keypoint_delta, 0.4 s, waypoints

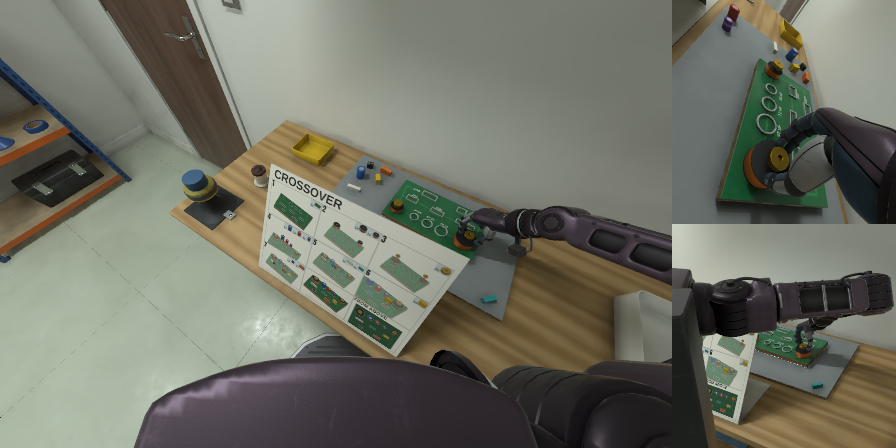R 363 531 302, 0 100 0, -52 1 86, 30, tips 12 18 104, 20 60 105, 6 60 105, -8 34 54, -18 33 48. Base. Camera 603, 0 84 54, 100 0 0

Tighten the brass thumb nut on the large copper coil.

R499499500525499525474499476t501500500i500500500m500500500r500500501l501499502 B500500500
